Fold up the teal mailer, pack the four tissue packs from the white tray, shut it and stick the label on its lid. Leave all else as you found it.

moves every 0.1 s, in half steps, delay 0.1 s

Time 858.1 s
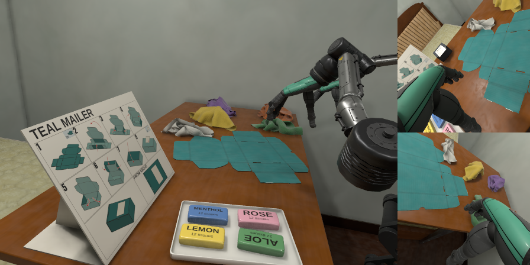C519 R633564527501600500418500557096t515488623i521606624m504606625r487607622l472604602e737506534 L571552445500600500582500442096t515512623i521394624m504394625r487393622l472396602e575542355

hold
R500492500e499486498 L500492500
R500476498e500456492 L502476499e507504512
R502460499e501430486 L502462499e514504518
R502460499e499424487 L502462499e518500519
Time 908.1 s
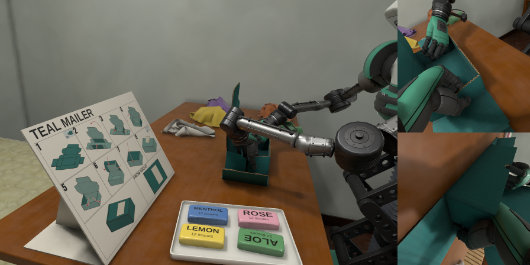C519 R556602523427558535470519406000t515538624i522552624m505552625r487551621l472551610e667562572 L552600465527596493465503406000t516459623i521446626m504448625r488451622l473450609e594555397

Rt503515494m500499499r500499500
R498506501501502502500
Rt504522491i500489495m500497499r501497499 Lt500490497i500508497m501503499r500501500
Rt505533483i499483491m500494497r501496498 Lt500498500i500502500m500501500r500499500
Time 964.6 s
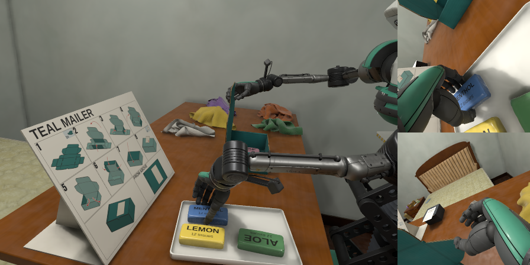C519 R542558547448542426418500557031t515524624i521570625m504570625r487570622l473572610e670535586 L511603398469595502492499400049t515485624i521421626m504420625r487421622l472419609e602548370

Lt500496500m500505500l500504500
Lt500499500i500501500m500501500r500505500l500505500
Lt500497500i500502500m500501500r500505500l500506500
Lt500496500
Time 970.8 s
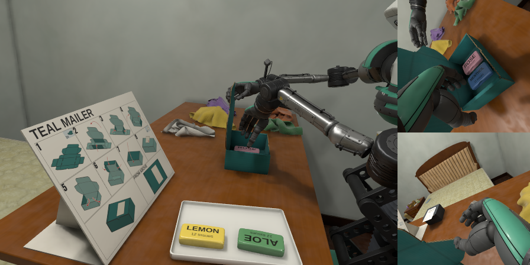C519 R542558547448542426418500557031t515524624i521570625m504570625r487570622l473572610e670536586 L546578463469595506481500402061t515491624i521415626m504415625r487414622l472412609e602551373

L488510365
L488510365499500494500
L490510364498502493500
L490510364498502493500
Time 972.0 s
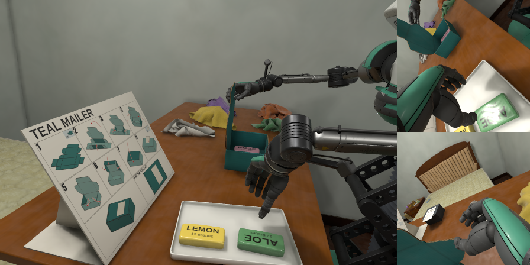C519 R542558547448542426418500557031t515524624i521570625m504570625r487570622l473572610e670536586 L540586382478597505479500402062t515492624i521415626m504415625r487414622l472412609e623531346

L497514470
hold
L502500500
L501500502
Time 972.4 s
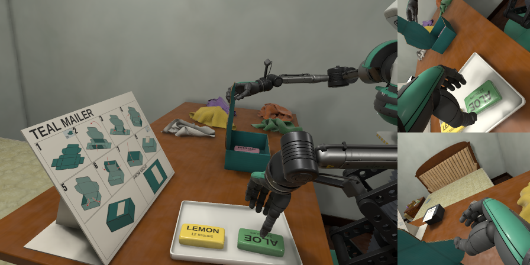C519 R542558547448542426418500557031t515524624i521570625m504570625r487570622l473572610e670536586 L539589375479598505479500402062t515492624i521415626m504415625r487414622l472412609e622533346

L500504502498502500500
L500526502500506500500
L499548504500510500500t500499500r500501500l500501500
L499554504i500501500m500501500
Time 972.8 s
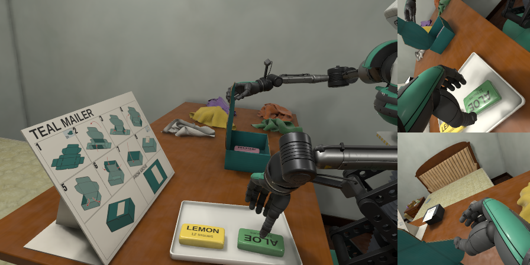C519 R542558547448542426418500557031t515524624i521570625m504570625r487570622l473572610e670536586 L539592375479598505477500403062t515492624i521415626m504415625r487414622l472412609e622534347

L500546502t500497500i500502500m500503500r500503500l500503500
L502532500i500501500m500501500
L502520500t500497500i500501500
Lt500499500i500500499m500501500
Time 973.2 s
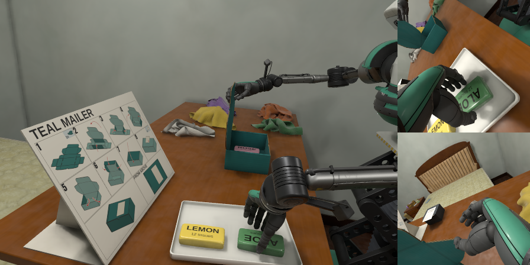C519 R542558547448542426418500557031t515524624i521570625m504570625r487570622l473572610e670536586 L539601376480598505474500403058t515489624i521416626m504417625r487417622l473415609e620539350

L500502500t500497500i500501500r500505500l500504500
Lt499500500i500502500r500501500l500500501
Lt500496500i500505500m500505500r500505500l500504500
Lt500496500i500505500r500505500l500505500
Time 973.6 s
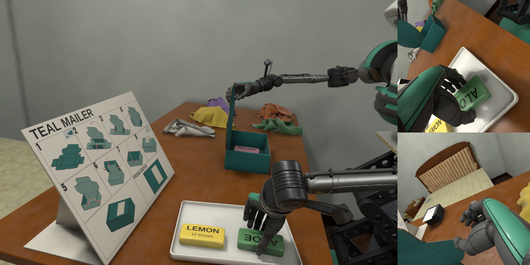C519 R542558547448542426418500557031t515524624i521570625m504570625r487570622l473572610e670536586 L539603376480598505474500403055t515487624i521417625m504417625r487420622l473418609e620540350

Lt500496500i500505500m500505500l500503500
Lt500496500i500505500m500505500r500504500l500503500
Lt500496500i500505500
Lt500499500i500501500m499500500l500503500
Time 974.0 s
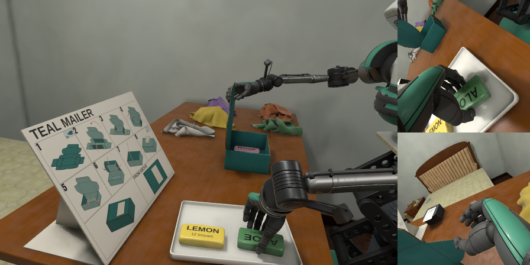C519 R542558547448542426418500557031t515524624i521570625m504570625r487570622l473572610e670536586 L539603376479598505474500403046t515484625i521423625m504423625r487425622l473421609e620540350

Lt500497500i500502500m500501500r500504500l500505500
Lt500496500r500504500
hold
Li500502500m500502500r500503500l500502500
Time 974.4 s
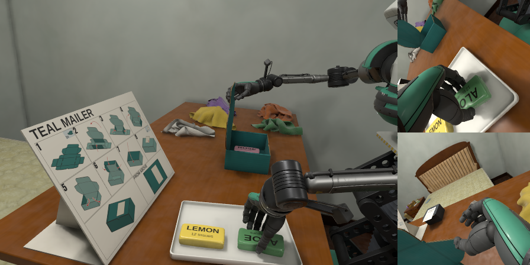C519 R542558547448542426418500557031t515524624i521570625m504570625r487570622l473572610e670536586 L539602376479598505474500403042t515482625i521425625m504425625r487429622l473427609e620540350

Lt500496499i500503500l500502500
Lm500502500r500503500l500502500
Lm500502500l500502500
hold
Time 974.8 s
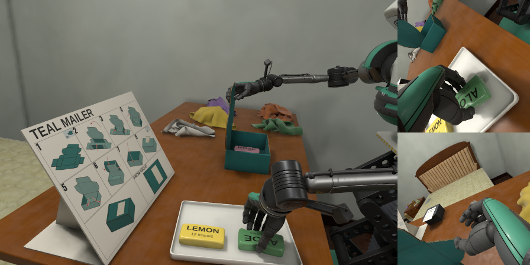C519 R542558547448542426418500557031t515524624i521570625m504570625r487570622l473572610e670536586 L539602376479598505474500403039t515481624i521427626m504426625r487431622l473430609e620540350

L500482500t500498500
L501452502
L502428525r500502500
L504424567
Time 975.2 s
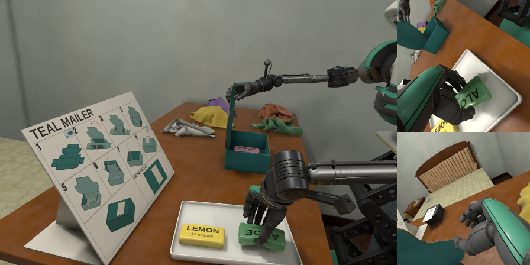C519 R542558547448542426418500557031t515524624i521570625m504570625r487570622l473572610e670536586 L539596376479598505474499403039t515481624i521427626m504427625r487432622l473430609e621538349

L505436604500498500500l500501500e499482496
L509458626500496500500
L508474636502494500500
L509480640
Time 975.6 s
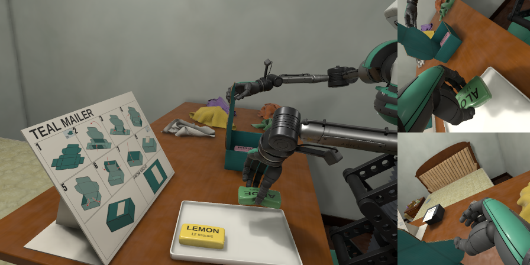C519 R542558548448542426418500557031t515524624i521570625m504570625r487570622l473572610e670536586 L540585398479598504476499403039t515481624i521427626m504427625r487432622l473431609e620534348

L507480640502496500500
L510480638500496500500
L510480638500494500500
L510480638
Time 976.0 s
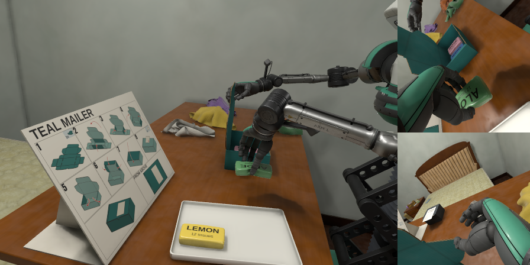C519 R542558547448542426418500557031t515524624i521570625m504570625r487570622l473572610e670536586 L542581428479598503479499402039t515481624i521427626m504427625r487432622l473431609e613542356

L513484639502496500500e451526566
L518490638e451522573
L520496637e454522579
L522498637
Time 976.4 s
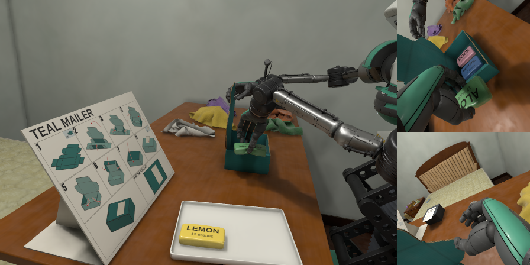C519 R542558547448542426418500557031t515524624i521570625m504570625r487570622l473572610e670535586 L545578457479598503481499402039t515481624i521427626m504427625r487432622l473431609e602548370

L522500637
L522500637
L521502633
L520504622
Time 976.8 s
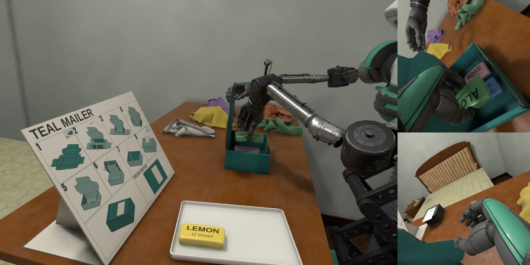C519 R542558547448542426418500557031t515524624i521570625m504570625r487570622l473572610e670536586 L549578486479598503481499402039t515481624i521427626m504427625r487432622l473431609e594552390

L516514603
L512524577
L509524547
L504514519
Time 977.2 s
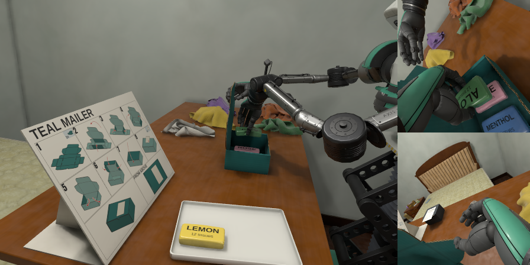C519 R542558548448542426418500557031t515524624i521570625m504570625r487570622l473572610e670536586 L552581506479598503481499402039t515481624i521427626m504427625r487432622l473431609e591553408

hold
hold
hold
hold
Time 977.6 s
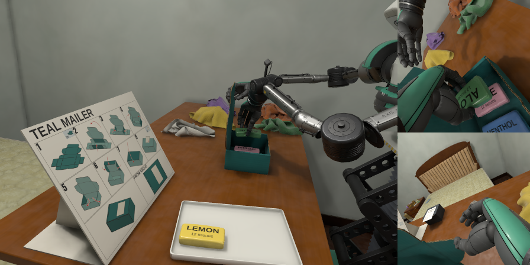C519 R542558547448542426418500557031t515524624i521570625m504570625r487570622l473572610e670536586 L553582507479598503482499402039t515481624i521427626m504427625r487432622l473431609e591553410

L500520498
L502542499
L502554499
L502550499
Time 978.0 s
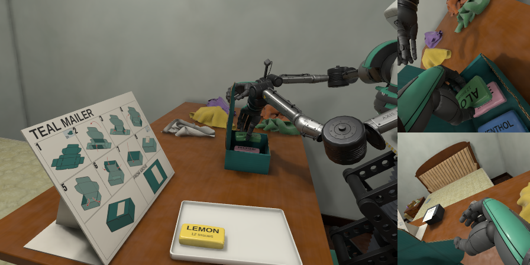C519 R542558548448542426418500557031t515524624i521570625m504570625r487570622l473572610e670536586 L553588507479598503482499402039t515481624i521427626m504427625r487432622l473431609e592555409

L502540499
L500528500t500498500
L500516500t500499500i500501500m500499500r500498500l500498500
Lt499500500i500499500m500498500r500494500l500494500
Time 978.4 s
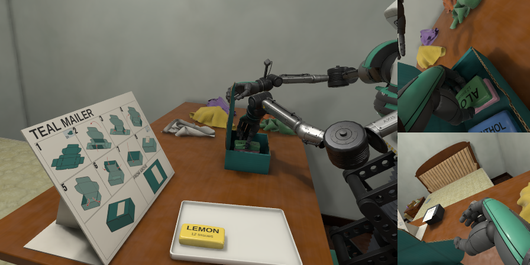C519 R542558547448542426418500557031t515524624i521570625m504570625r487570622l473572610e670536586 L553596507479598503482499402039t515482625i521427626m504427625r487432622l473431609e594558409

L500502500t500506500i500492500m500492500r501489500l500486500
L500500500t500507500i500490500m500491500r501488499
Lt500507500r500491499l500492500
Lt500503500i500497500l500496500
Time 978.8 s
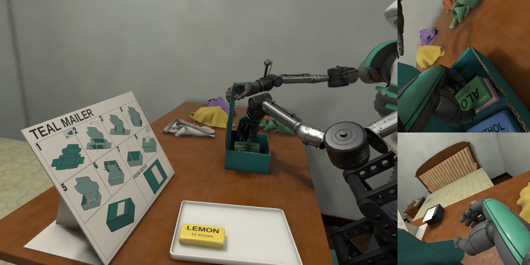C519 R542558547448542426418500557031t515524624i521570625m504570625r487570622l473572610e670536586 L553597507479598503481500402053t515487625i521419626m504419626r488420622l473418609e594558409

hold
Li500501500
Lt500499500
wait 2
L500466500
L499432496t500501500i500499500m500499500r500499500l500499500
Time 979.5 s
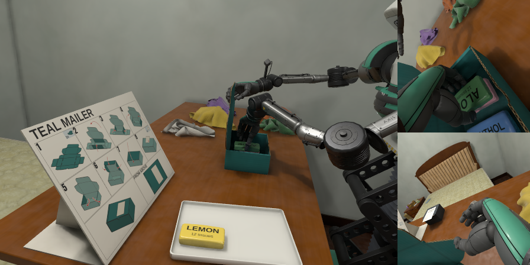C519 R542558547448542426418500557031t515524624i521570625m504570625r487570622l473572610e670536586 L553597507479598503482499402056t515489625i521418626m504417626r487417621l473415610e594558409

L497408470e479466474
L492410440t500502500i500498500m500499500r500498500l500499500
L484440404m500499500
L481478376m500499500l500499500
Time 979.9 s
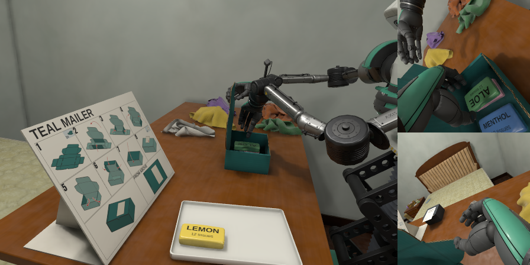C519 R542558548448542426418500557031t515524624i521570625m504570625r487570622l473572610e670536586 L552580501479598504482500402058t515490625i521417626m504417626r487416621l473414610e591553404

L478500363t500501500m500499500
L478504361t500501500i500499500m500499500r500499500l500499500
L478506363t500501500m500499500
L473506364
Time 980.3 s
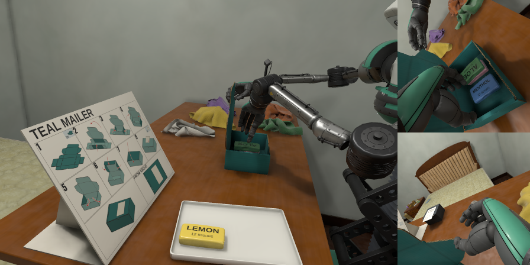C519 R542558547448542426418500557031t515524624i521570625m504570625r487570622l473572610e670536586 L548578475479598504482500402060t515491625i521416626m504416625r487415621l473412609e596552383

L463508365499500504500
L454508369500498508500
L446508374502496511500
L442508377501496513500
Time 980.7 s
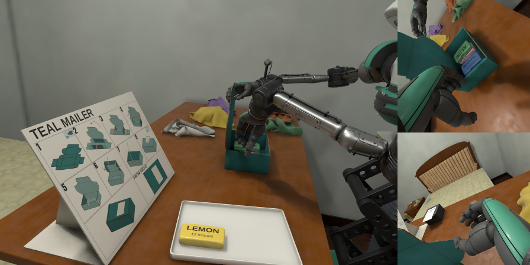C519 R542558547448542426418500557031t515524624i521570625m504570625r487570622l473572610e670536586 L540579447476597504482500402061t515491625i521415626m504415625r487414621l473412609e605548367

L437508380501496515500e524476463
L437508380501496515500e519478472
L437508378501496515500e513484481
L439508378503496515500e505490489
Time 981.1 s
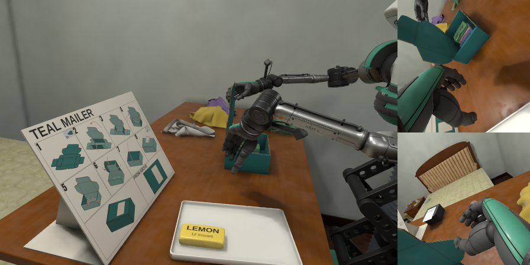C519 R542558547448542426418500557031t515524624i521570625m504570625r487570622l473572610e670536586 L527581421466594505485500401061t515491625i521415626m504415625r487414621l473412609e610543358

L441514381503496515500e499496498
L442516383501496515500e493498504
L450522393499498512500
L459530408499498512500
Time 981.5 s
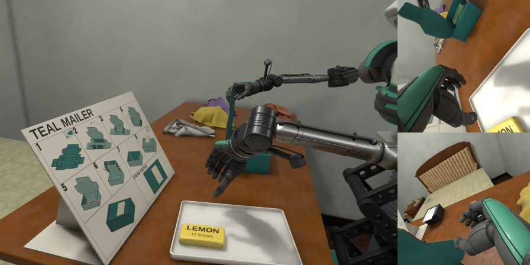C519 R542558547448542426418500557031t515524624i521570625m504570625r487570622l473572610e670535586 L514583395457590506487500401061t515491625i521415626m504415625r487414621l473412609e611542357

L470530429500498510500
L480526448500498508500
L490514473499498504500
L496504491
